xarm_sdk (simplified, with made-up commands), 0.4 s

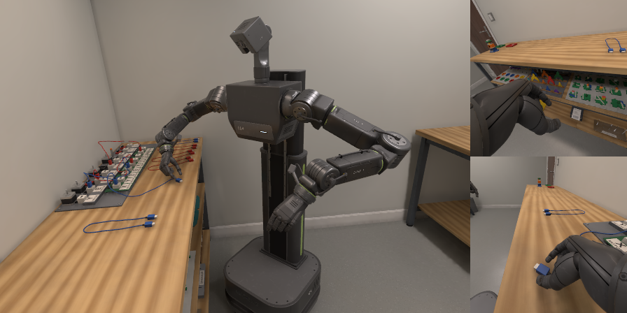R 335 -269 29, -20 56 -81, 96 26 -5, 17, tips 12 19 105, 13 60 106, 5 37 62, -9 34 55, -19 34 49. L 425 298 50, -1 -48 -88, -100 0 1, 17, tips 12 -19 104, 13 -60 105, 5 -36 62, -8 -34 56, -18 -33 50. Base. Camera 993 679 526, -69 -63 -36, -65 76 -6
right.set_servo_cartesian([334.7, -269.4, 29.4, -176.3, -36.1, 103.2])
right.set_gripper_position(182)
right.move_thumb(12.4, 18.7, 104.9)
right.move_index(13.0, 60.2, 105.7)
right.move_middle(4.8, 36.9, 61.8)
right.move_ring(-8.6, 34.1, 55.1)
right.move_little(-18.5, 34.0, 48.7)
left.set_servo_cartesian([425.1, 298.4, 50.2, 179.6, -28.5, -90.0])
left.set_gripper_position(174)
left.move_thumb(12.4, -19.0, 104.3)
left.move_index(12.8, -60.0, 105.4)
left.move_middle(5.4, -36.4, 62.1)
left.move_ring(-8.3, -33.6, 55.6)
left.move_little(-18.0, -33.1, 49.6)
base.move(0.0, 0.0, 0.0)

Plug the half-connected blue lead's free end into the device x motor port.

right.set_servo_cartesian([339.9, -284.9, 51.2, -176.2, -36.1, 103.1])
right.set_gripper_position(180)
right.move_thumb(11.8, 18.5, 104.9)
right.move_index(12.9, 60.4, 105.5)
right.move_middle(4.7, 37.0, 62.0)
right.move_ring(-8.7, 34.2, 55.3)
right.move_little(-18.1, 34.0, 47.9)
left.set_servo_cartesian([425.1, 298.3, 50.2, 179.7, -28.5, -90.0])
left.set_gripper_position(177)
left.move_thumb(12.2, -19.1, 104.8)
left.move_index(12.7, -60.0, 105.4)
left.move_middle(5.3, -36.0, 62.5)
left.move_ring(-8.3, -33.6, 55.9)
left.move_little(-17.8, -33.1, 49.5)
base.move(-0.1, -0.1, 0.0)
